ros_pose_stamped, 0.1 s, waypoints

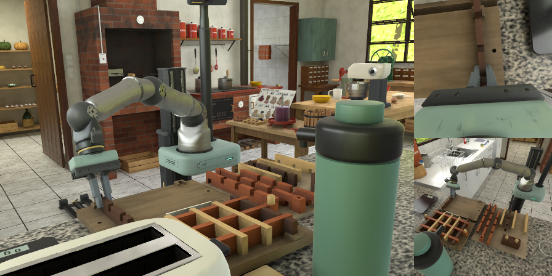R 534 -602 50, 45 0 -89, 0 -100 0, 13. Base. Camera 1372 -896 395, -79 57 -22, 59 81 -3
pose: {position: {x: 0.5336, y: -0.6020, z: 0.0498}, orientation: {x: 0.973, y: -0.002, z: 0.231, w: 0.000}}
gripper: {position: 0.0133}
base: {forward: 0.0000, left: 0.0000, turn_left: 0.000}

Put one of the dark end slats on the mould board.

pose: {position: {x: 0.5336, y: -0.6020, z: 0.0489}, orientation: {x: 0.973, y: 0.002, z: 0.229, w: -0.001}}
gripper: {position: 0.0323}
base: {forward: 0.0004, left: 0.0000, turn_left: 0.000}
